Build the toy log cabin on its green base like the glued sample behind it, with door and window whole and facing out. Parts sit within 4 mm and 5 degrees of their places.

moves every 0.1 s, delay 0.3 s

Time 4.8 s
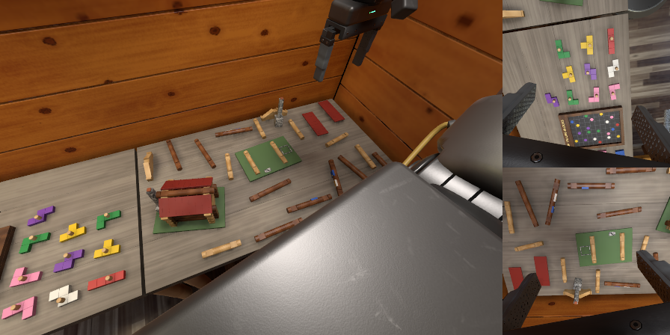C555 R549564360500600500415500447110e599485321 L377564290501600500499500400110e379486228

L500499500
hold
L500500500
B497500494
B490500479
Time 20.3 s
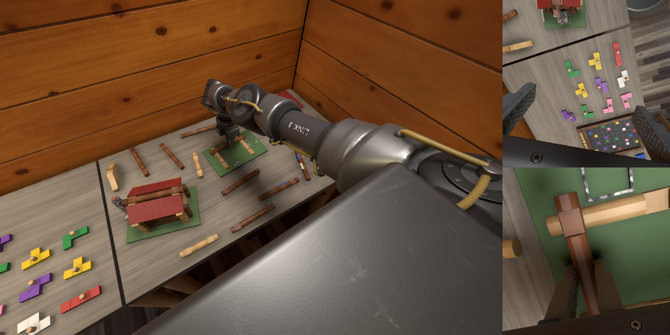C555 R476672401500600500557500418020e504581346 L376563289500600500500500400110e378486226

hold
hold
R500501500500500500516
hold
hold
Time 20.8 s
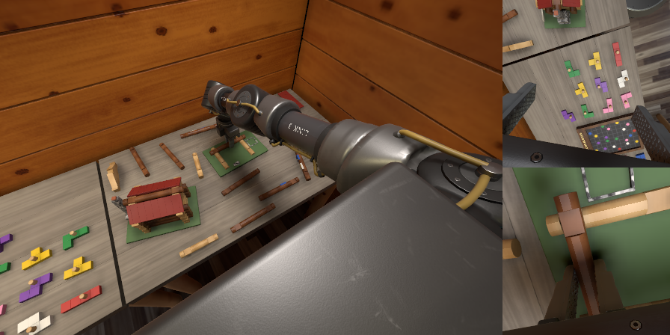C555 R476673401500600500557500418020e504581346 L376563289500600500500500400110e378486226

hold
R500498500
R500492500e504489507
R502485500e513477515
R510477497e530467528
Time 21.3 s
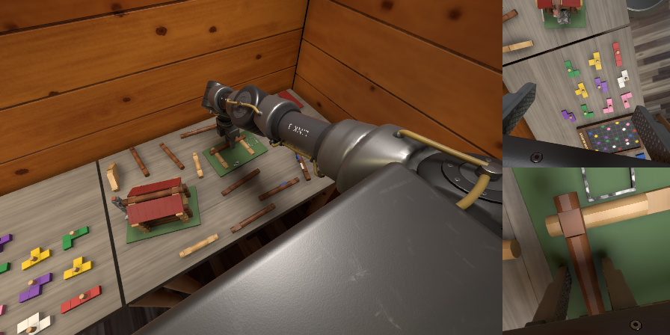C555 R476673401500600500557500418036e504581346 L376563289500600500500500400110e378486226

R517471495e546462532
R527470490e562466532
R537476481499501500500e569473526
R542482474499502500500e571479518
R543488470499502500500e563486512
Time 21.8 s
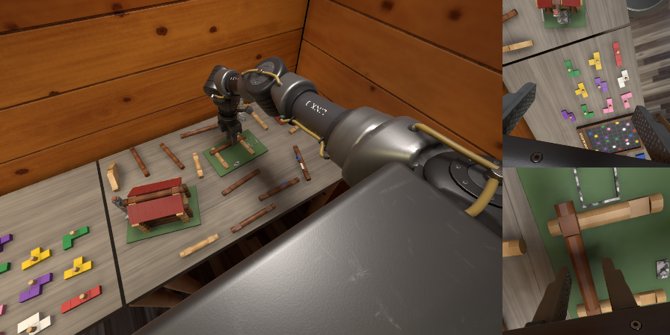C555 R480664400500600500557500418036e516569356 L376564289500600500500500400110e378486226

R541493467499502500500e558490505
R540497463499503500500
R537499460
R535501459499502500500
R533503457499503500500
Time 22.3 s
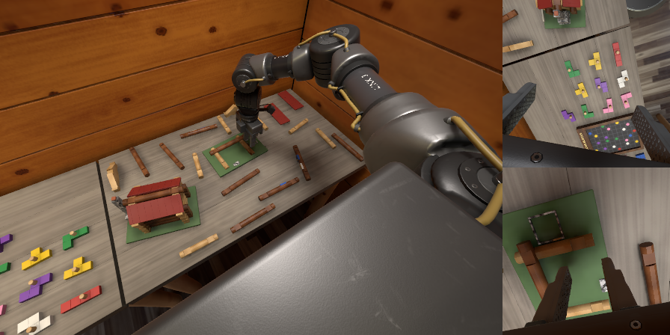C555 R500655387500600501555500417036e550558365 L376563289500600500500500400110e378486226

R529505456
R525508455499502499500e522505495
R521511454499502499500e515506496
R516515458499502500500
R510517466500502500500
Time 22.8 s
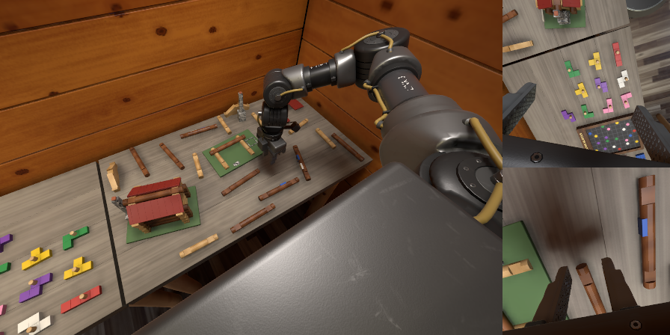C555 R518656365499600501552501414036e572560363 L376564289500600500500500400110e378486226

R506515477500502500500
R503511488
R502507495
R501503498
hold
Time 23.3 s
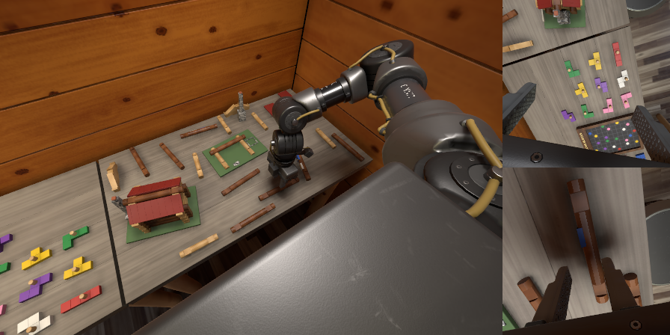C555 R525663346500600501548501413036e577565361 L376563289500600500500500400110e378486226

hold
R500511501
R500521501499500499500
R500523501
R500519501500500500500
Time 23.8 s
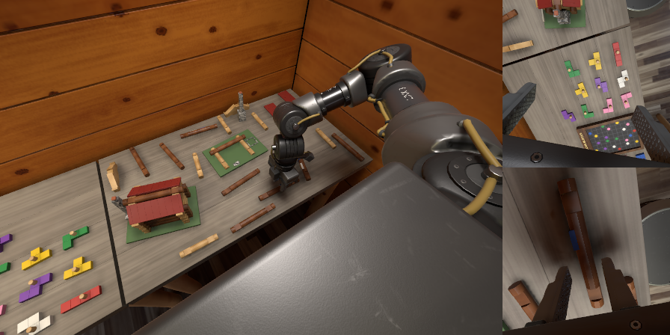C555 R526665345500600500548500412036e577566361 L376563289500600500500500400110e378486226

R500513500
R500509499
hold
R500502500
hold
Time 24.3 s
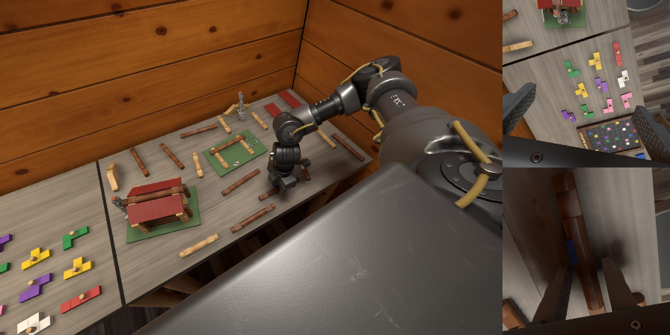C555 R526675345500600500548499412036e576573360 L376563289500600500500500400110e378486226

hold
R500499500500500500477
hold
hold
hold
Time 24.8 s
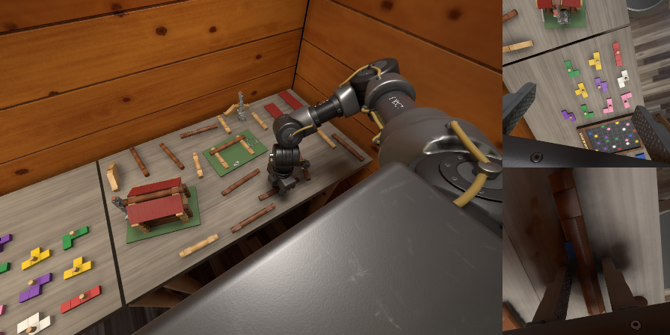C555 R526676345500600500548500412036e576574360 L376563289500600500500500400110e378486226

hold
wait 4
R500498500
R500494500
R499490500
R498487502500499500500
